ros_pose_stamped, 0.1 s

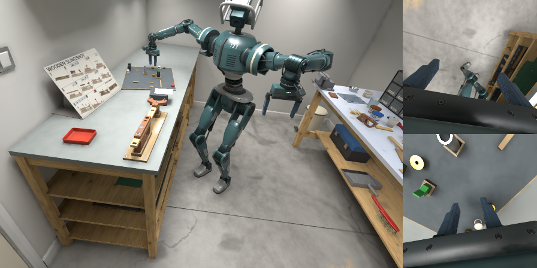R 179 -706 73, 2 1 -100, 30 -95 -1, 40. L 353 535 268, -1 0 -100, 71 -71 -1, 110. Base. Camera 1158 855 690, -60 -55 -58, -73 68 10
right_pose: {position: {x: 0.1795, y: -0.7064, z: 0.0727}, orientation: {x: -0.989, y: -0.150, z: -0.008, w: 0.005}}
right_gripper: {position: 0.0395}
left_pose: {position: {x: 0.3525, y: 0.5352, z: 0.2679}, orientation: {x: -0.924, y: -0.382, z: 0.003, w: 0.004}}
left_gripper: {position: 0.1100}
base: {forward: 0.0000, left: 0.0000, turn_left: 0.000}

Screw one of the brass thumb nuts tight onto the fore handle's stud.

right_pose: {position: {x: 0.1581, y: -0.7427, z: 0.0573}, orientation: {x: -0.988, y: -0.153, z: -0.008, w: 0.000}}
left_pose: {position: {x: 0.3526, y: 0.5353, z: 0.2677}, orientation: {x: -0.924, y: -0.382, z: 0.003, w: 0.004}}
